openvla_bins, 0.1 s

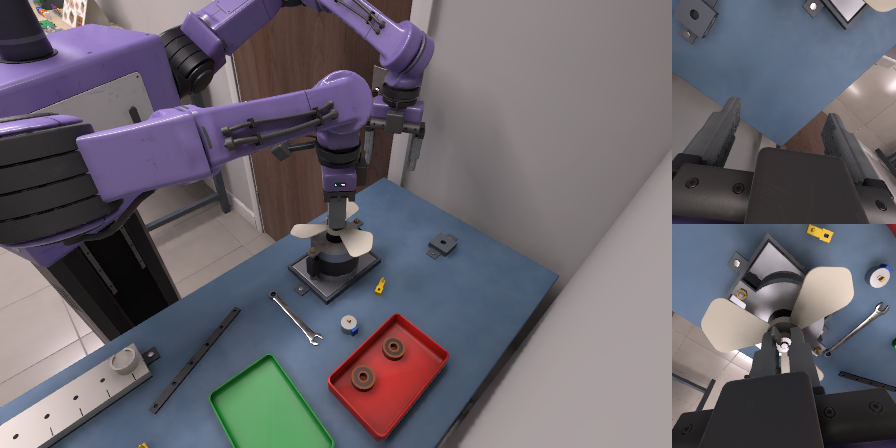R 0 -12 614, -2 73 68, 8 68 -73, 15. L 116 -136 724, -3 77 63, -96 -19 19, 84. Base. Camera 544, 1 -73 -68

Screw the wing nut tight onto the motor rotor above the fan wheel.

128 129 128 128 161 159 0 108 136 120 91 118 131 227 128 128 128
